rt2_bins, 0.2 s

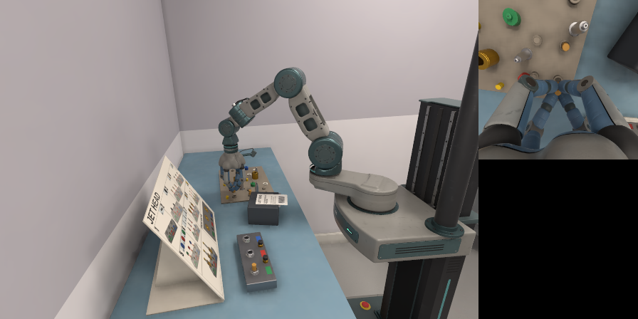R 525 -256 63, 0 0 -100, 52 85 0, 7, tips 0 -13 157, 12 0 157, 0 12 157, -13 0 157. Base. Camera 521 764 568, -2 -94 -35, -100 5 -6

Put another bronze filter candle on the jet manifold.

0 127 144 150 128 128 127 255 128 128 128 128 128 128 128 128 128 128 128 128 128 128 128
